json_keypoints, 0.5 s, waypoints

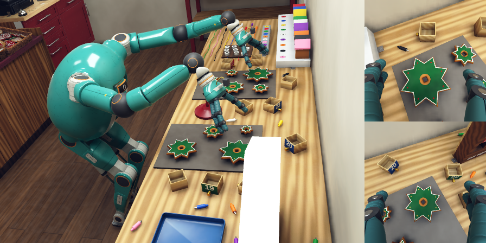R 763 -399 175, 58 -31 -76, -39 -92 7, 126, tips 0 -75 146, 12 74 147, -12 74 147. L 803 201 120, 59 -23 -78, -44 -90 -7, 126, tips 0 75 145, 12 -74 147, -12 -74 147. Base. Camera 920 -1399 866, -27 79 -56, 96 23 -14
{"right": {"points": [693.6, -362.6, 266.2, 791.8, -332.3, 170.5, 734.1, -466.2, 180.4], "thumb": [0.0, -74.9, 145.6], "index": [11.5, 73.7, 146.7], "middle": [-11.5, 73.7, 146.7]}, "left": {"points": [732.8, 228.4, 213.6, 771.1, 135.5, 115.4, 835.3, 266.4, 125.4], "thumb": [0.0, 75.1, 145.4], "index": [11.5, -74.0, 146.6], "middle": [-11.5, -74.0, 146.6]}, "base": [0.0, 0.0, 0.000]}

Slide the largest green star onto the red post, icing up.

{"right": {"points": [693.8, -362.4, 251.7, 789.5, -337.7, 156.2, 736.6, -460.3, 165.2], "thumb": [0.0, -62.1, 148.9], "index": [11.5, 63.6, 149.1], "middle": [-11.5, 63.6, 149.1]}, "left": {"points": [732.5, 229.4, 205.0, 771.7, 138.3, 107.0, 834.1, 265.7, 116.6], "thumb": [0.0, 70.1, 145.4], "index": [11.5, -70.0, 146.8], "middle": [-11.5, -70.0, 146.8]}, "base": [-0.1, -0.2, 0.000]}
